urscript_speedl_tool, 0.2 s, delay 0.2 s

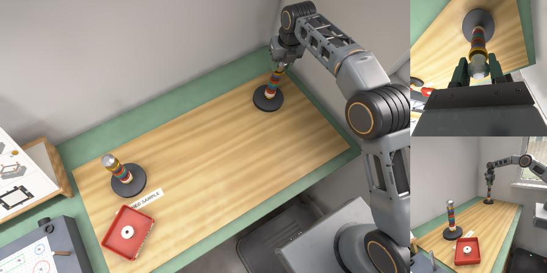R 243 690 584, 0 100 0, 99 0 12, 38. Base. Camera 1717, -1 91 42, 100 1 0

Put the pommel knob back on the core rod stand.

speedl(in_tool([0.000, 0.000, 0.000, 0.00, 0.00, 1.62]), a=5)
rq_move(178)
set_base([0.000, 0.000, 0.00])
